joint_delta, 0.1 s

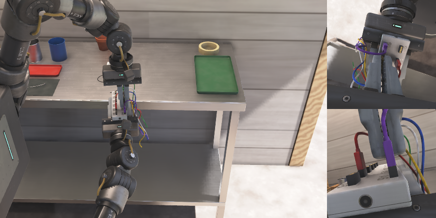R joints 48 -16 -72 78 -7 16 -133, 381 363 168, -12 92 37, 99 13 0, 44. L joints 156 -17 138 127 44 39 92, 405 311 202, 2 -10 -99, -99 -13 0, 4. Torso joints 631. Camera 543 -637 896, -1 80 -60, 100 2 0

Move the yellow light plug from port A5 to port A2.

R499500500498499502501491 L519501496483510533513496
